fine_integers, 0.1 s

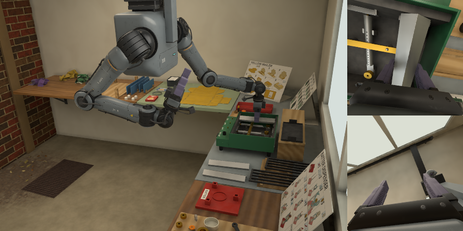R 233 -201 598, 45 2 89, -19 98 7, 94. L 436 590 113, 0 0 -100, 0 100 0, 55. Base. Camera 630 -1357 932, -34 86 -38, 94 35 -5
23303,-20095,59814,293,4641,2021,9400,43601,58971,11328,71,-31408,-52,5515,0,0,0

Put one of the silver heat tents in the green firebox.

23306,-20089,59817,294,4641,2021,9400,43662,59050,11028,72,-31471,43,4579,6,0,0
